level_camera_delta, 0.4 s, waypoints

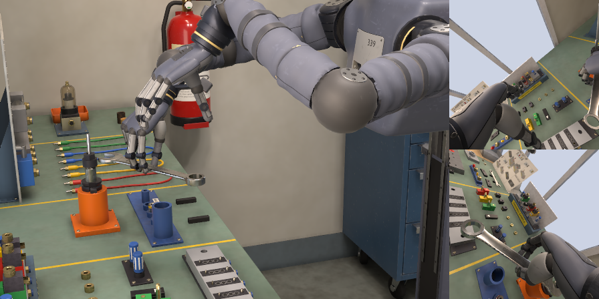R -173 523 1487, -3 100 -3, -59 -4 -81, 20, tips 16 29 124, 24 64 125, 6 64 125, -10 43 56, -22 42 51. L -95 364 1286, 0 100 0, 97 0 25, 96, tips 15 12 123, 21 -106 124, 4 -106 125, -13 -107 122, -28 -104 102. Base. Camera 697, -1 31 95, 100 2 0

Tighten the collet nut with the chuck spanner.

R496499504500500500485t501516495i499493498m499493498r500499500l500500500 L501499501500500500500 B500500500
